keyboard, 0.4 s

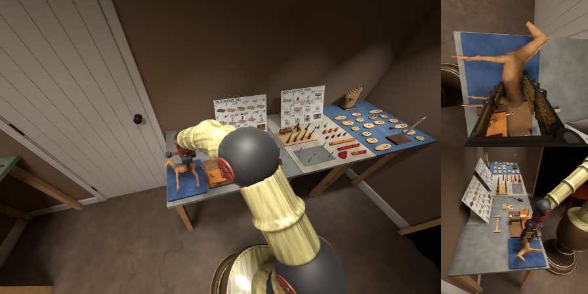R -190 707 504, -13 97 18, -28 -21 94, 47. Base. Head -1 47. Camera 820, 0 73 68, 100 0 0

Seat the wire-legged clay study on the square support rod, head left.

> d12 r40 w7 i14 j9 x18
